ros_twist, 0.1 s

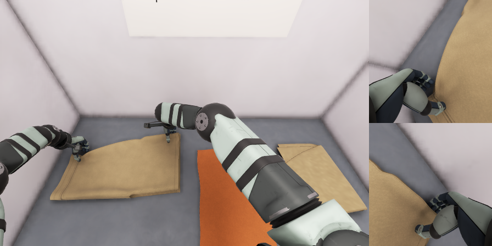R 633 -103 851, -26 8 -96, 91 -30 -27, 47, tips 13 9 104, 18 69 105, 3 69 105, -11 69 102. L 644 273 857, -25 8 -97, -92 31 26, 47, tips 13 -9 104, 18 -69 105, 4 -69 105, -11 -69 102. Base. Head -17 49. Camera 132 -22 1523, 63 -20 -75, -29 -96 0

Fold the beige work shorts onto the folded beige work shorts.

right_twist: {linear: {x: 0.015, y: -0.006, z: 0.002}, angular: {x: -0.06, y: -0.17, z: 0.00}}
right_gripper: {position: 0.047}
right_thumb: {thumb_x: 0.000, thumb_y: 0.000, thumb_z: 0.000}
right_index: {index_x: 0.000, index_y: 0.000, index_z: 0.000}
right_middle: {middle_x: 0.000, middle_y: 0.000, middle_z: 0.000}
right_ring: {ring_x: 0.000, ring_y: 0.000, ring_z: 0.000}
left_twist: {linear: {x: 0.013, y: -0.003, z: 0.003}, angular: {x: -0.04, y: -0.14, z: 0.00}}
left_gripper: {position: 0.047}
left_thumb: {thumb_x: 0.000, thumb_y: 0.000, thumb_z: 0.000}
left_index: {index_x: 0.000, index_y: 0.000, index_z: 0.000}
left_middle: {middle_x: 0.000, middle_y: 0.000, middle_z: 0.000}
left_ring: {ring_x: 0.000, ring_y: 0.000, ring_z: 0.000}
cmd_vel: {linear: {x: 0.000, y: 0.000}, angular: {z: 0.00}}
head: {pan: 0.00, tilt: 0.00}
